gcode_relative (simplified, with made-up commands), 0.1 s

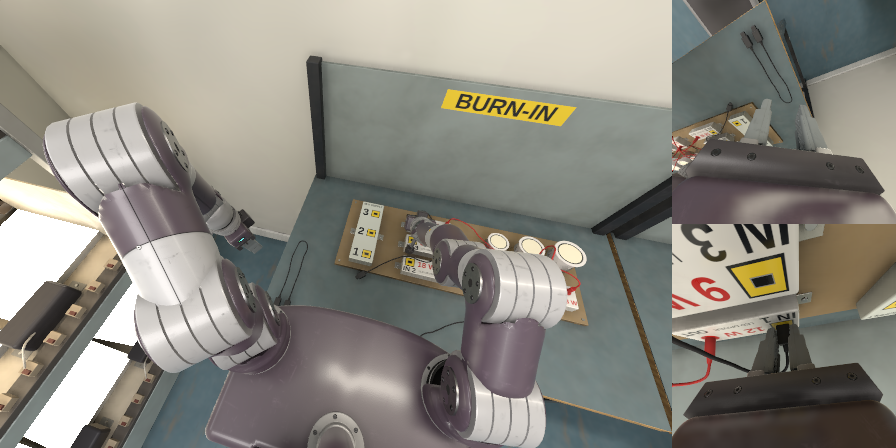R 619 -135 69, 71 0 -71, 1 100 0, 18. L 287 328 265, 17 -12 -98, 57 82 0, 36. Base. Camera 11 18 894, 52 14 -84, 25 -97 0

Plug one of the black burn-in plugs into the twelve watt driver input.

T1 G91 G1 X0.0 Y0.0 Z0.0 A0.0 B0.0 C0.0 S35.8
T2 G91 G1 X-3.6 Y-6.5 Z-11.8 A1.1 B1.8 C2.5 S27.5
